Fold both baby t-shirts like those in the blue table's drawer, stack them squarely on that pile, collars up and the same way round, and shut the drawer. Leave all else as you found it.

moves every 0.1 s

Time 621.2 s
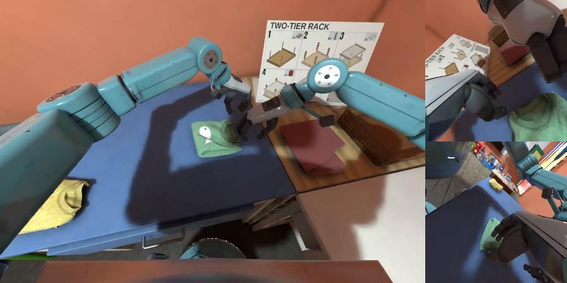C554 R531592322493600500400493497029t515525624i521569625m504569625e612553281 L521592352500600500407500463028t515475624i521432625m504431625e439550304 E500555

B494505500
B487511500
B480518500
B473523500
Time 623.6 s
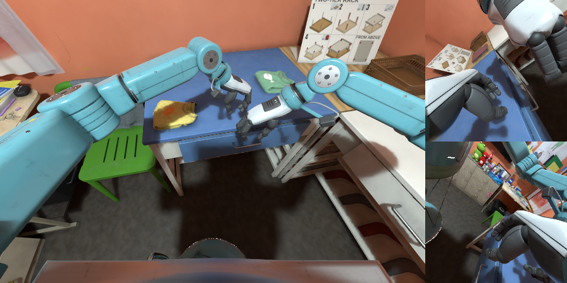C554 R531592322493600500400493497029t515525624i521569625m504569625e612553281 L521592352500600500407500463028t515475624i521432625m504431625e439551304 E500555

hold
hold
hold
hold
hold
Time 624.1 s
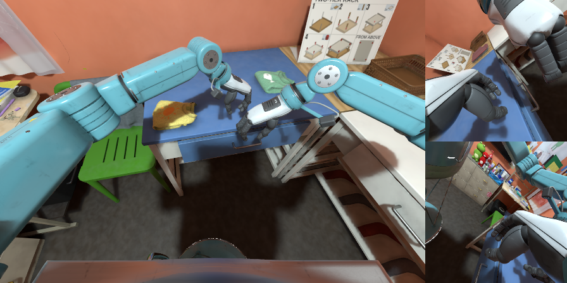C554 R531592322493600499400493497029t515525624i521569625m504569625e612553281 L521592352500600500407500463028t515475624i521432625m504431625e439550304 E500555

R503504500501506504500t500497500i500503500m500503500 L490499499500495499500t500503500i500497500m500497500
R506508499503512508500 L481498498500491497500
R509509498503515510500 L475498498499489496500
R509509498503515510500 L476498498499489496500
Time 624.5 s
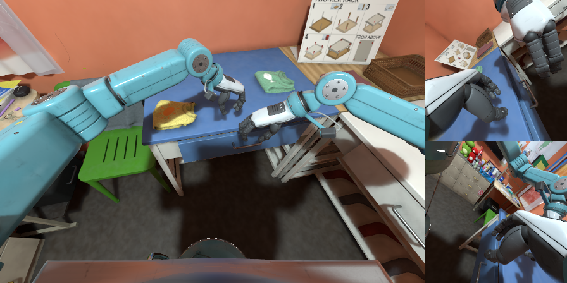C554 R532594322484599504402484510034t515522624i521571625m504571625e618555274 L515592351503600499411503454033t515477624i521429625m504429625e431552303 E500555

R508510498503515511500 L476498499499489497500
R508510498504516511500 L476498499499489497500
R508510498504516510500 L476498498499488497500
R508510498503515510500 L476498498500488497500
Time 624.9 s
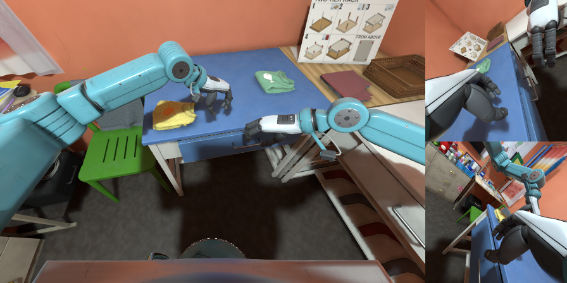C554 R535598321472595514410469531035t515522624i521572625m504572625e624556262 L505591350508600499420506440034t515477624i521429625m504428625e419554301 E500555

R507510498503515510500 L477498498500489497500
R508510498504515510500 L477498499499489496500
R508510498504515510500 L476498499499489496500e477500490
R507510498504515510500t501497500i500503500m500503500 L476498498499489497500t500503500i500497500m500497500
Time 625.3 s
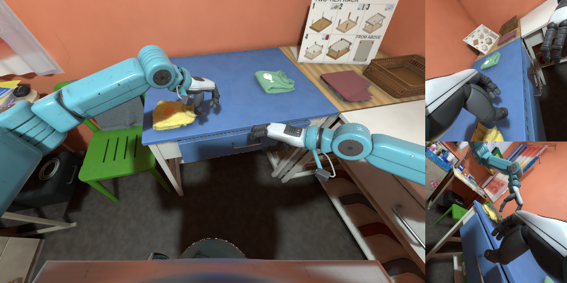C554 R538602321463589525424455547035t515522624i521572625m504572625e628556253 L495590350514599501431510428034t515478624i521429625m504428625e409555297 E500555

R504512499505513509500 L476499498500489497500t500504500
R501515500507511508500 L476500498500490497500t500503500
R501517502509512507500t500499500 L474500498500490498500i500499500
R503518502509513507500 L474500498500489498500
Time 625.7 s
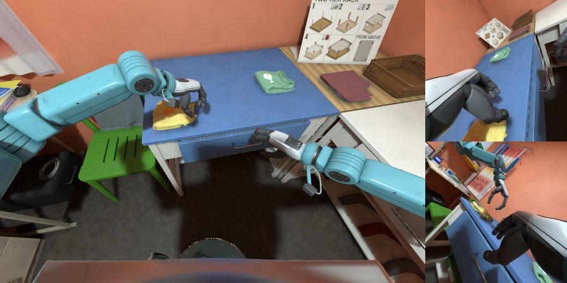C554 R539607321458581540439442554040t515519624i521575625m504575625e626569242 L485590349517598503444513418040t515481624i521426625m504426625e400556292 E500555

R504519502509513506500 L474501498501489497500
R503520502509513506500 L473500499501489497500
R502520502509514506500 L473500499501489497500
R502519501509514507500 L473500498500489497500
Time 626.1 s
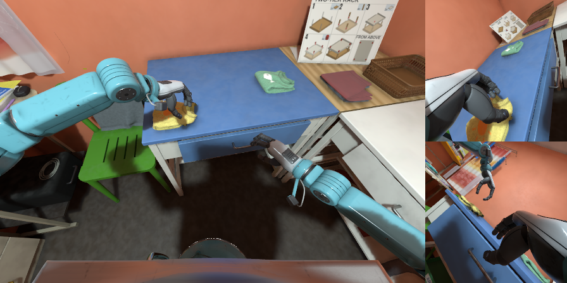C554 R540614323459572556453431555041t515519624i521575625m504575625e613588225 L476590349520598507456515411040t515481624i521426625m504426625e392557285 E500555

R502519501509513507500 L474501498500489497500
R501519502509513507500 L473501498501489497500e483497484
R501519502509513506500 L474501498501489497500
R501519502509513506500t500499500i500501500m500501500 L473500498501489497500t500501500i500499500m500499500
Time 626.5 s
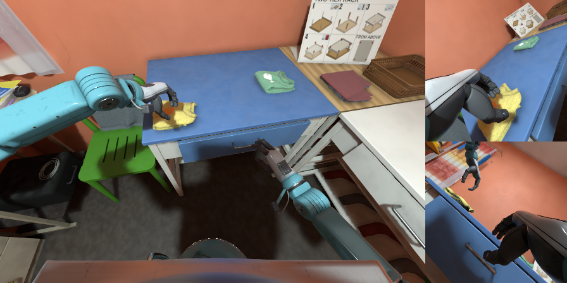C554 R541622324465559573473419552041t515519624i521575625m504575625e595600214 L463590348524596512474518405040t515481624i521426625m504426625e385557278 E500555

R500521504511513506500e450519488 L475501498500488497500
R499523507513513505500 L475502498500488497500m500499500
R498524508514512504500 L476503498500488497500
R498523508513512504500 L476503498501488496500
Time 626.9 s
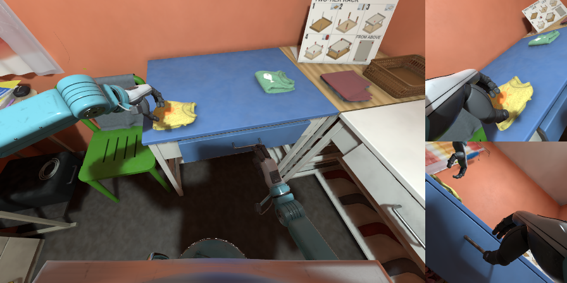C554 R542630327476542588488409540042t515518624i521576625m504576625e576607212 L453590348526595517491520402042t515482624i521425625m504424625e380556271 E500555

R499516505509508503500 L484503498501492497500
R499507502 L493502499500496499500
hold
hold
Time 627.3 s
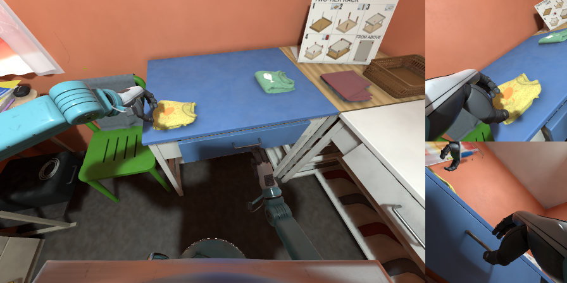C554 R541634328481534592493406533042t515518624i521576625m504576625e569608216 L449591347527594519500520402042t515482624i521425625m504424625e378557268 E500555

hold
R498502509
R496504519
R495504524
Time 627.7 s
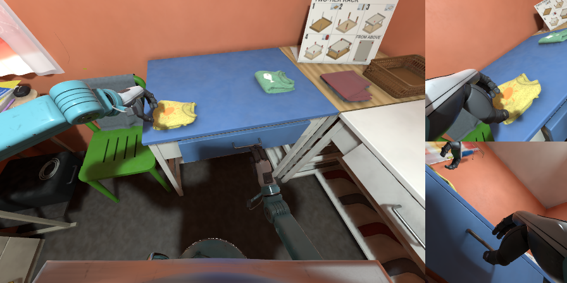C554 R540635332481534592493406533042t515518624i521576625m504576625e568609220 L449591347527594519499520402042t515482624i521425625m504424625e378557269 E500555

R495504523
R496504523
R496504522
R497502514
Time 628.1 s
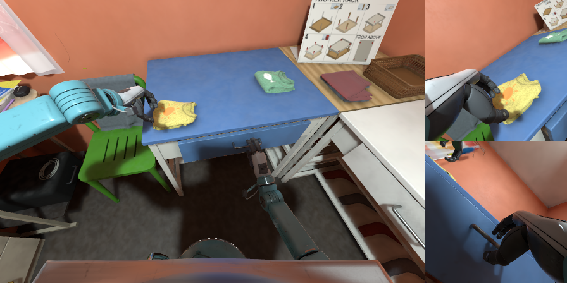C554 R539637342481534592493406533042t515518624i521576625m504576625e566610229 L449591347527594519499520402042t515482624i521425625m504424625e378557269 E500555

hold
R500500500
Rt500503500i500497500m500497500
Rt500505500i500495500m500495500
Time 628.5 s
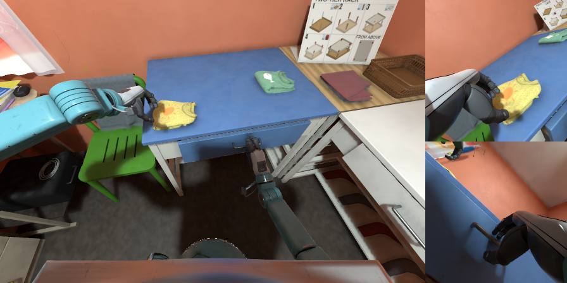C554 R538637343481534592493406534039t515520624i521574625m504574625e566610231 L449591347527594519499520402042t515482624i521425625m504424625e378557269 E500555

Ri500495500m500495500
R500500500t500504500i500495500m500495500
Rt500503500i500495500m500495500
Rt500503500i500495500m500495500
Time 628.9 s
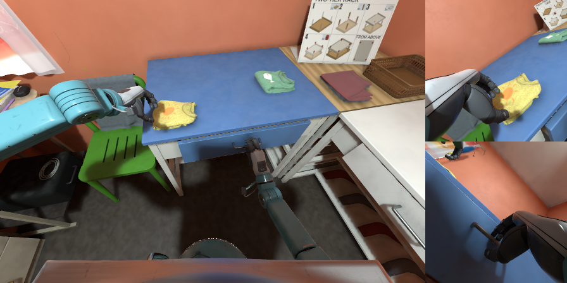C554 R538637343481534592493406534028t515524624i521567625m504567625e566610231 L449591347527594519499520402042t515482624i521425625m504424625e378557269 E500555

Rt500503500i500495500m500495500
Rt500504500i500495500m500495500
Rt500504500i500495500m500495500
Rt500504500i500495500m500495500
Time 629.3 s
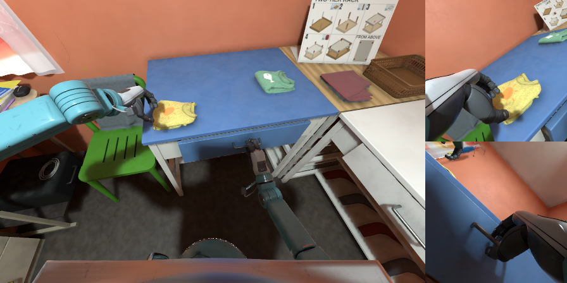C554 R538637343481534592493406534018t516529624i521561625m504561626e566610231 L449591347527594519499520402042t515482624i521425625m504424625e378557269 E500555

Rt499504500i500495500m500495500
Rt499504500i500495500m500494500
Rt500504500i500494500m500494500
Rt500504500i500494500m500494500
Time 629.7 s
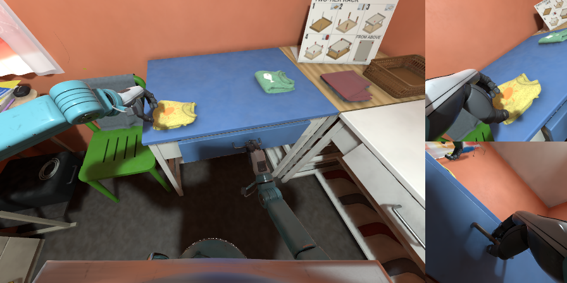C554 R538637343481534592493406534006t515533624i521555626m504554626e566610231 L449591347527594519499520402042t515482624i521425625m504424625e378557269 E500555

Rt500504500i500494500m500495500
Rt500505500i500499499
Rt500505500
Rt500505500m500499499
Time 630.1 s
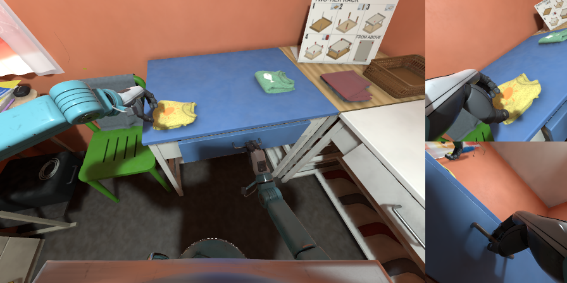C554 R538637343481534592493406534000t515538624i521554626m504551626e566610231 L449591347527594519499520402042t515482624i521425625m504424625e378557269 E500555

Rt500505500
Rt500505498i499495498m500496498
Rt502518492i499487495m500492496
Rt504528485i498480490m501488493
Rt504531483i498479489m501489493
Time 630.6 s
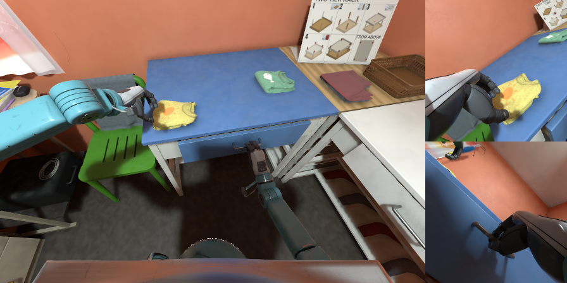C554 R538637343481535592493406534000t515543623i522551624m504548624e565610231 L449591347527594519499520402042t515482624i521425625m504424625e378557268 E500555

Rt504529485m501491495
hold
R501497496
R502498489i498481490
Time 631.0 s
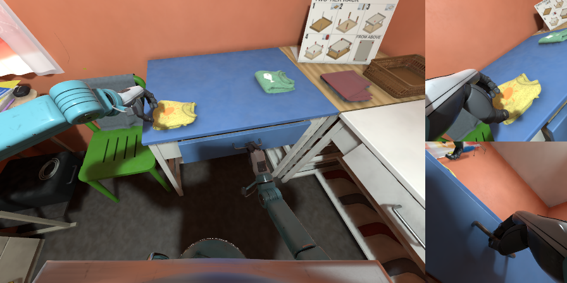C554 R539638343481535592493406534000t516544623i521551624m507546624e566610230 L449591347527594519499520402042t515482624i521425625m504424625e378557268 E500555

R504498481
R505498475
R506497472
R506497471
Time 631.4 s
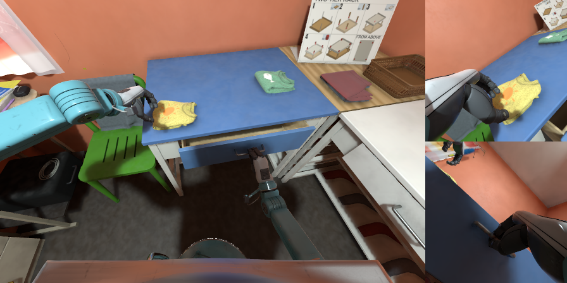C554 R540638334481535592493406534000t516544623i521551624m507546624e567610222 L449591347527594519499520402042t515482624i521425625m504424625e378557268 E500555

R506498470
R506498471
R506498471
R506498471
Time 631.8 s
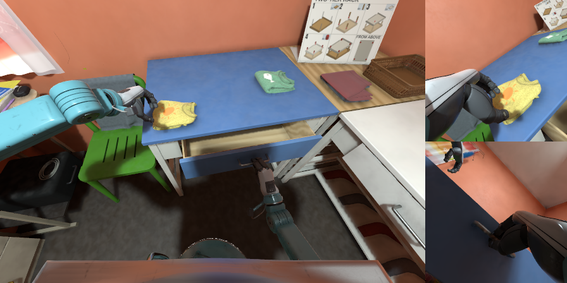C554 R542638324481535592493406534000t516544623i521551624m507546624e570607212 L449591347527594519499520402042t515482624i521425625m504424625e378557268 E500555

R506498471
R506498471
R506498471t503528484
R506498471
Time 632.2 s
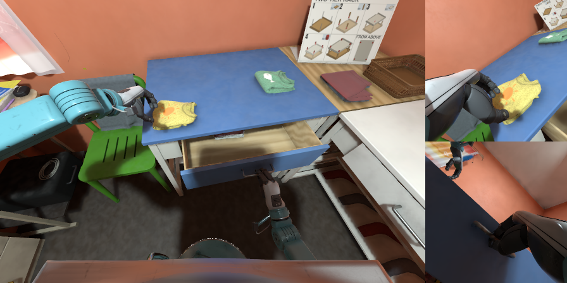C554 R545638311481535592493406534000t516544623i521551624m507546624e572604202 L449591347527594519499520402042t515482624i521425625m504424625e378557268 E500555

R506498471
R506498472e508489480
R506498471e508488481
R506498471t503528485e507488481
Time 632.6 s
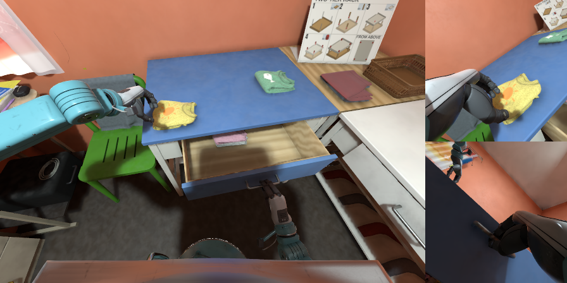C554 R547638301481534592493406534000t516543623i521550624m506546623e575600194 L449591347527594519499520402042t515482624i521425625m504424625e378557268 E500555

R506498471e505488481
R506498471e505488482
R506498471e504487483
R506498471e504487483
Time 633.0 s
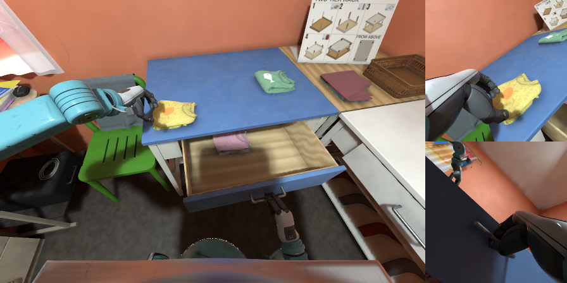C554 R549638288481534592493406534000t516543623i521550624m506546623e576595187 L449591347527594519499520402042t515482624i521425625m504424625e378557268 E500555

R505498474e504489486
R504498479
R504498484
R503498485
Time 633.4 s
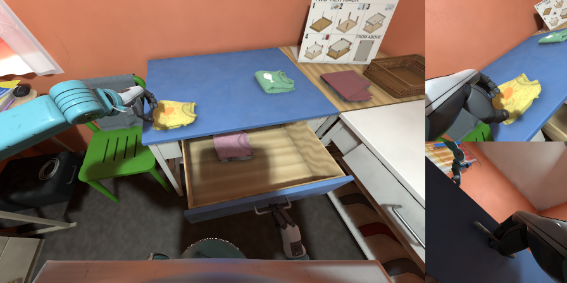C554 R551637280481534592493406534000t516543623i521550624m506546623e577592183 L449591347527594519499520402042t515482624i521425625m504424625e378557268 E500555

R503498484
R503498484
R503498488
R502498493
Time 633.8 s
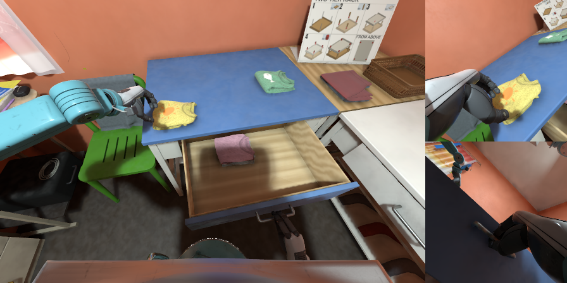C554 R552637274481534592493406534000t516543623i521550624m506546623e578589180 L449591347527594519499520402042t515482624i521425625m504424625e378557268 E500555

hold
hold
hold
R501498498
R501499496
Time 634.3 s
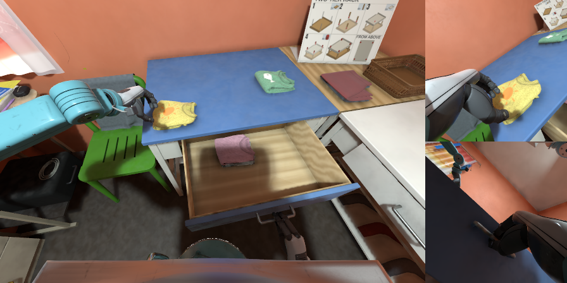C554 R552637273481534592493406533000t516543623i521550624m506546623e578589180 L449591347527594519499520402042t515482624i521425625m504424625e378557268 E500555

R501499495
R501499495
hold
hold
Rt502522489i498486493m499494496 L500499499
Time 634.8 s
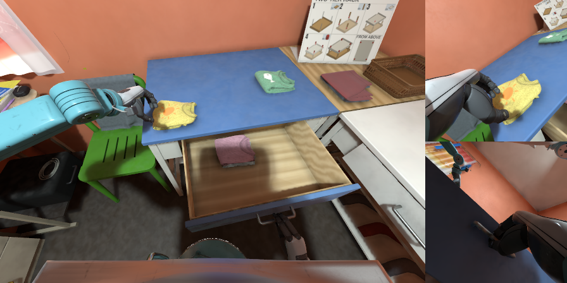C554 R553637272481534592493406533000t516543623i521550624m507546624e578589180 L449591347527594519499520402042t515482624i521425625m504424625e378557268 E500555

R501497495t501508497i499495498m499498499
R502494487t499500500i499501500m500501500
R504492478t499500500i497502500
R505490471t499502499i499501500m500500499
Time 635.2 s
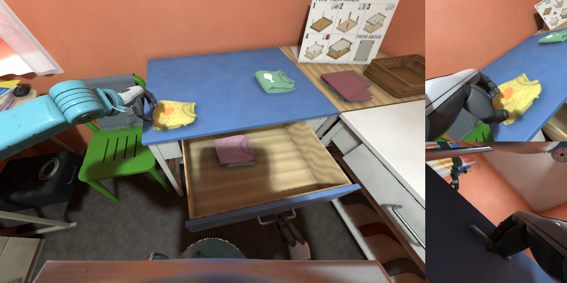C554 R554635268481533592493406533005t516534625i523554625m508554627e579587178 L449591347527594519499520402042t515482624i521425625m504424625e378557268 E500555

R506489470t500505498i499499499m499496497
R504479483t500498499i499505500m500505499
R502468496498499500500t500489500i500512500m500516501
R501460502t499483501i501518501m501519502
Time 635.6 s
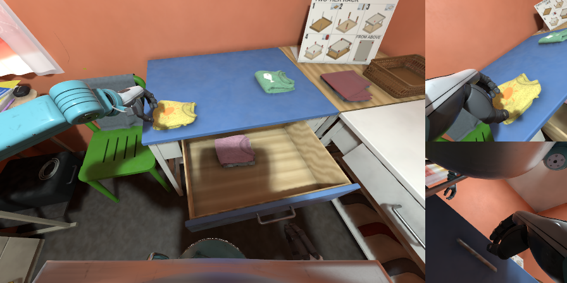C554 R555625262480536591493407535013t516533624i522561624m507560625e582577171 L449591347527594519499520402042t515482624i521425625m504424625e378557268 E500555

R502459502499499500500t499483501i500517501m498518501
R502459502499498499500m497512500
R500461505498498499500i499505500
R494470519498498500500
